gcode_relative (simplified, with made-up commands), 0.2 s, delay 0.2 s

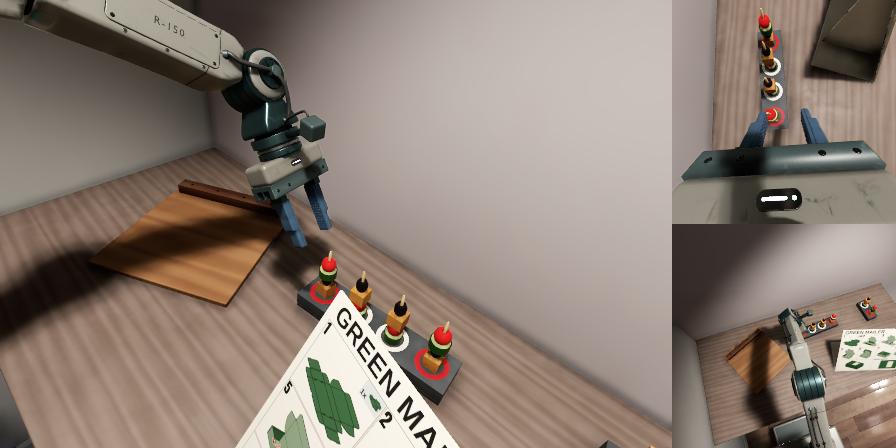R 683 -164 188, 5 -50 -87, -100 -8 -1, 48. Base. Camera 363 -480 547, 61 51 -61, 68 -72 8

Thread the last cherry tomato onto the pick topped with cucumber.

G91 G1 X-18.6 Y5.0 Z7.6
